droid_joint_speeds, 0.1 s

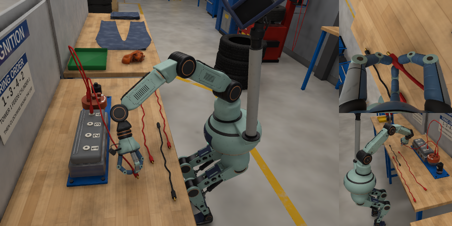R joints -26 43 69 38 61 76, 480 416 51, -22 57 -79, 28 -74 -61, 16, tips 0 -16 131, 15 7 132, -14 7 132. Torso joints 158. Base. Camera 514 1176 834, -17 -82 -54, -98 16 6

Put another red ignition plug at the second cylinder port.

[-0.03, 0.01, -0.08, -0.13, 0.06, 0.05, 0.99, 0.000, 0.020, 0.000, -0.010, 0.000, 0.000, 0.023, -0.005, -0.013, 0.000, 0.000, 0.000, 0.00]
